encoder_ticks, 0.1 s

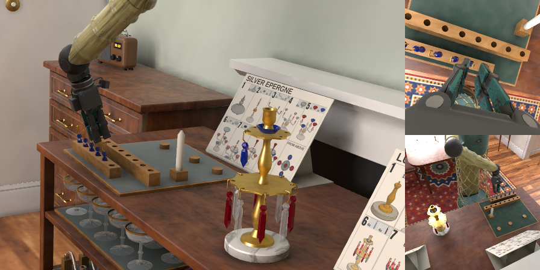R joints 100 14 49 120 56 59 118, 585 51 127, 34 1 -94, 3 -100 0, 22. Torso joints 848. Base. Camera -111 -1728 657, 49 83 -26, 87 -49 7
3187,2206,2605,3413,2682,2719,3388,22,848,0,0,2048

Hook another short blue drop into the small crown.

3183,2205,2603,3411,2677,2719,3391,22,847,0,0,2048
